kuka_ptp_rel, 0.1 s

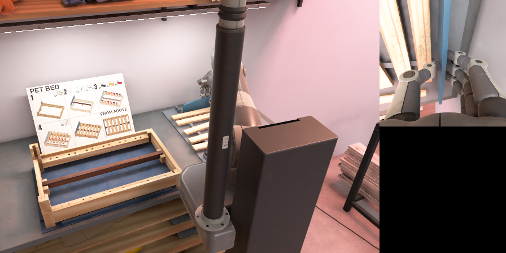R joints 19 78 -3 27 -10 72 -49, 861 -257 68, 26 2 -97, 96 9 26, 5, tips 0 -16 176, 30 12 178, 0 12 178, -30 12 178. Torso joints 838. Base. Camera -590 444 919, 78 -32 -54, -36 -93 3

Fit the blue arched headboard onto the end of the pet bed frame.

PTP_REL {A1 -0.01, A2 -0.38, A3 -0.02, A4 0.27, A5 -0.03, A6 0.12, A7 -0.04}
GRIP(0.0)
